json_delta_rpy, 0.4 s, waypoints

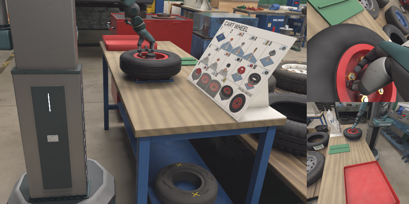R 148 -438 909, -4 17 -98, 18 -97 -18, 12, tips 15 27 124, 15 65 125, 6 44 75. Base. Camera -1317 -240 1261, 91 -16 -39, -16 -99 5

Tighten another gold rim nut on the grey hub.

{"arm": {"position": {"x": -13.7, "y": -4.5, "z": 58.7}, "rotation": {"roll": 0.0, "pitch": 0.0, "yaw": -0.1}, "thumb": {"thumb_x": -0.2, "thumb_y": 0.1, "thumb_z": 0.0}, "index": {"index_x": -0.2, "index_y": 0.4, "index_z": 0.0}, "middle": {"middle_x": 0.0, "middle_y": -1.0, "middle_z": -0.6}}}
